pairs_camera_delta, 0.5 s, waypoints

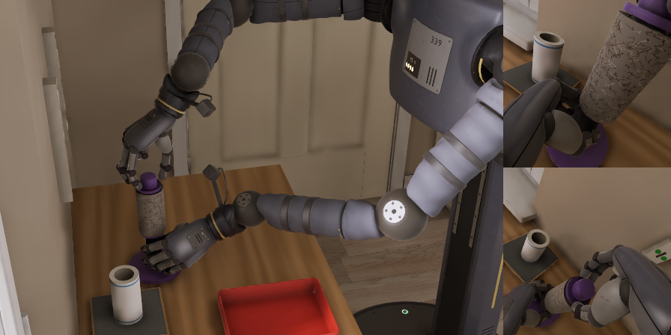R -198 20 1557, 0 85 53, -87 26 -42, 38, tips 15 20 124, 24 73 125, 6 73 125, -10 41 64, -22 39 58. L -203 163 1648, -71 25 66, 52 -45 73, 21, tips 16 -28 124, 23 -62 125, 4 -67 125, -12 -63 121, -27 -62 109. Base. Camera 1067, 0 -85 -53

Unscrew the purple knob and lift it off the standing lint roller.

R: position x=-2 y=+1 z=-1 rotation rx=+0.1 ry=+53.8 rz=+33.4 grip=+1 thumb thumb_x=-1 thumb_y=+0 thumb_z=+0 index index_x=+0 index_y=+0 index_z=+0 middle middle_x=+0 middle_y=-1 middle_z=+0 ring ring_x=+0 ring_y=+0 ring_z=+2 little little_x=+1 little_y=+0 little_z=+1 | L: position x=+1 y=+7 z=+2 rotation rx=+0.5 ry=+0.1 rz=+0.0 grip=-15 thumb thumb_x=-1 thumb_y=-38 thumb_z=-18 index index_x=-3 index_y=+19 index_z=-8 middle middle_x=+1 middle_y=+13 middle_z=-5 ring ring_x=+0 ring_y=+4 ring_z=-1 little little_x=-3 little_y=+0 little_z=+0 | base forward=+0 left=+0 turn_left=+0.0
